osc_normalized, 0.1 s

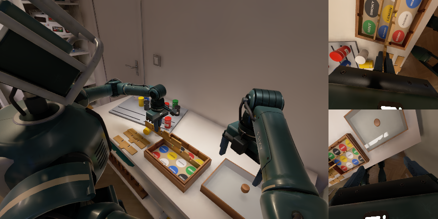R 475 -249 1117, 0 0 -100, 0 -100 0, 110. L 419 166 977, -1 1 -100, -95 -31 0, 6. Base. Camera 127 -414 1500, 42 74 -53, 88 -48 2

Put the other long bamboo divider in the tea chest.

[0.000, 0.000, 0.000, 0.000, 0.000, 0.000, -1.00, 0.010, -0.146, -0.007, 0.003, 0.004, -0.017, 1.00, 0.000, 0.000, 0.000]
